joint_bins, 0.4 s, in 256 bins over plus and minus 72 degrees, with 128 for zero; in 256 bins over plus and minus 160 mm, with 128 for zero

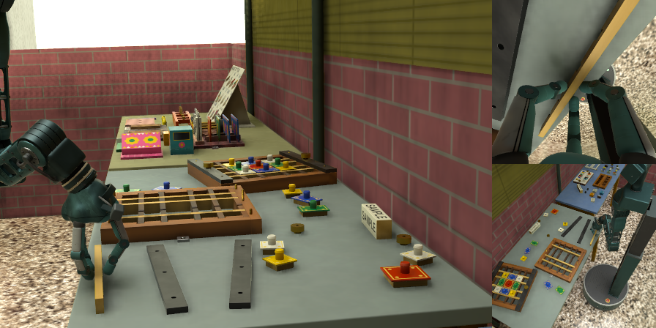R joints 59 -14 125 34 -89 125, 259 -177 27, 0 0 -100, -100 -4 0, 23, tips 0 -22 152, 16 9 152, -16 9 152. Torso joints 702. Base. Camera 335 -1408 438, 16 97 -19, 99 -17 -3

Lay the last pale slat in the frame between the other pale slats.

128 128 128 128 128 128 26 128 128 128 124 126 128 132 125 128 128 128 128 128
